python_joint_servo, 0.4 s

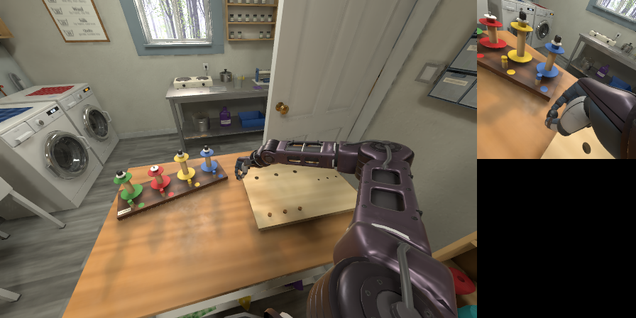R joints 90 75 -107 103 76 -33 47, 513 -293 81, 2 34 -94, 100 -7 0, 6, tips 13 26 104, 13 52 105, 5 38 54, -8 35 49, -18 35 44. Torso joints 637. Base. Head -32 39. Camera 123 -49 549, 65 -41 -64, -53 -85 0
arm.servo_j([1.570, 1.302, -1.860, 1.799, 1.320, -0.584, 0.816])
arm.gripper.move(0.006)
arm.move_thumb(0.013, 0.026, 0.104)
arm.move_index(0.013, 0.052, 0.105)
arm.move_middle(0.005, 0.038, 0.054)
arm.move_ring(-0.008, 0.035, 0.049)
arm.move_little(-0.018, 0.035, 0.044)
torso.move(0.637)
base.move(0.000, 0.000, 0.000)
head.move(-0.562, 0.687)

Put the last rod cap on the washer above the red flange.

arm.servo_j([1.601, 1.057, -1.780, 1.742, 1.225, -0.723, 1.051])
arm.gripper.move(0.000)
arm.move_thumb(0.014, 0.033, 0.102)
arm.move_index(0.014, 0.044, 0.103)
arm.move_little(-0.018, 0.034, 0.044)
head.move(-0.560, 0.687)
